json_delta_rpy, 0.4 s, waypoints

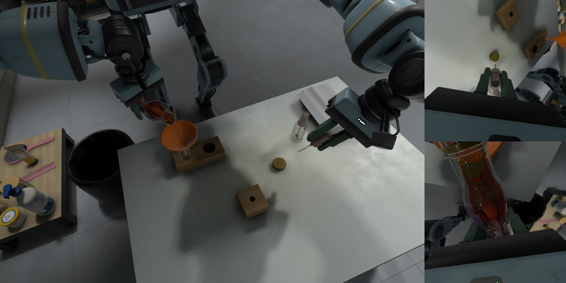R 393 -144 127, -11 -5 -99, 42 -91 0, 51. L 660 202 128, -23 -45 -86, -73 -51 46, 23. Base. Camera 862 -95 565, -56 14 -82, 35 93 -8

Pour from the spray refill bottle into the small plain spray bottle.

{"right": {"position": {"x": 1.8, "y": 0.5, "z": -4.4}, "rotation": {"roll": 2.2, "pitch": -4.0, "yaw": -0.1}, "grip": 0.44}, "left": {"position": {"x": -0.1, "y": -0.1, "z": 0.2}, "rotation": {"roll": 0.1, "pitch": 0.0, "yaw": 0.1}, "grip": 0.12}, "base": {"forward": -0.2, "left": 0.1, "turn_left": 0.0}}
